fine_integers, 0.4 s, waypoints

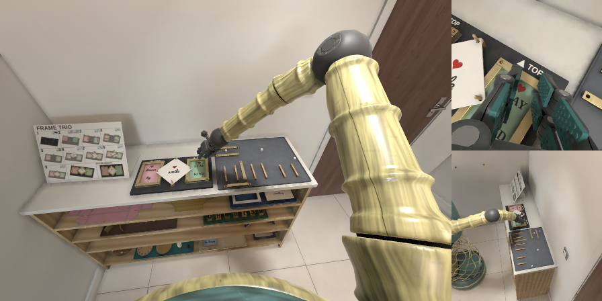R 853 8 96, 50 37 -78, 31 -92 -24, 25. Base. Head -9 40. Camera 134 -13 722, 75 -11 -65, -15 -99 0
85311,780,9580,-26706,-3293,-8124,2501,0,0,0,-1487,7046

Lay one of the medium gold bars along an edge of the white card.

87553,-1057,9366,-26847,2950,-5729,2500,0,1,2,-1473,7044
